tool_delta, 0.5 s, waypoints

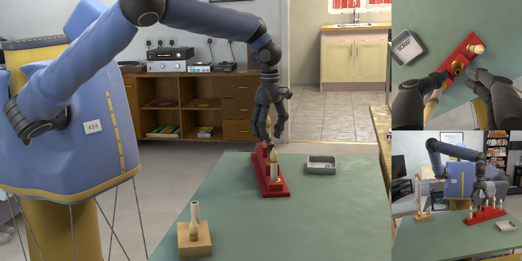R 224 445 1558, 0 100 0, -78 0 -63, 38, tips 0 -31 177, 15 29 178, -15 29 178. Camera 615, -1 26 97, 100 6 0

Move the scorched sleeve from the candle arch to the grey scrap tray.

R500500528500500500480t500510500i500488500m500490500
